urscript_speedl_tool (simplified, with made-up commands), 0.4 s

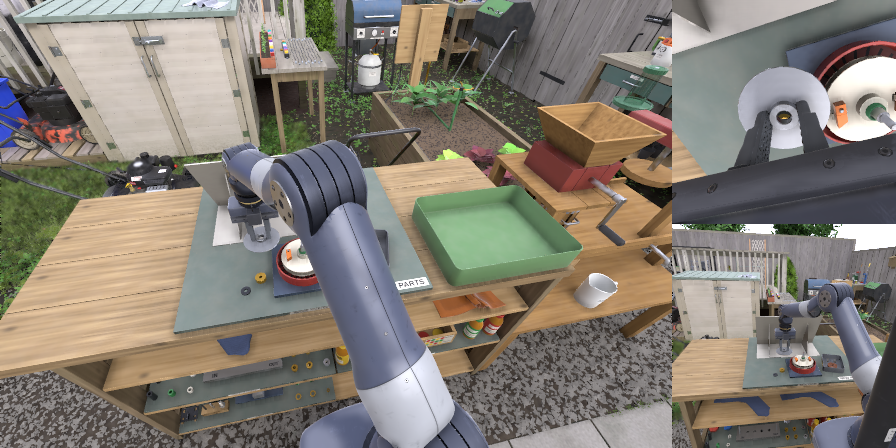R -199 566 539, -1 100 0, 98 1 21, 29. Base. Camera 690, 0 70 72, 100 0 0

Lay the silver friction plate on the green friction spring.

speedl(in_tool([-0.072, 0.173, -0.078, 0.00, 0.00, 0.00]), a=5)
rq_move(254)
set_base([0.000, 0.000, 0.000])
